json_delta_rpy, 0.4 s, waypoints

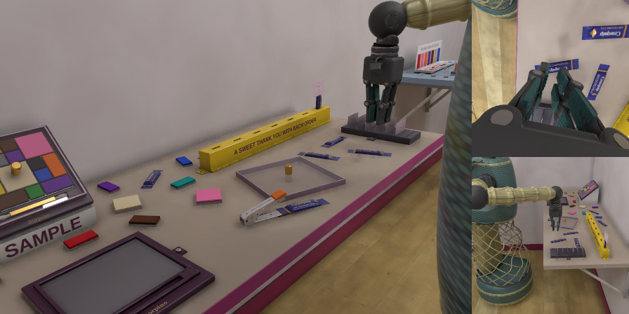R 622 -209 106, 0 3 -100, 96 29 0, 16. Base. Camera -159 508 388, 87 -35 -35, -39 -92 -5

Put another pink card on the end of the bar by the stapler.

{"arm": {"position": {"x": 72.5, "y": -143.5, "z": -13.0}, "rotation": {"roll": -1.7, "pitch": -0.2, "yaw": 6.7}}}
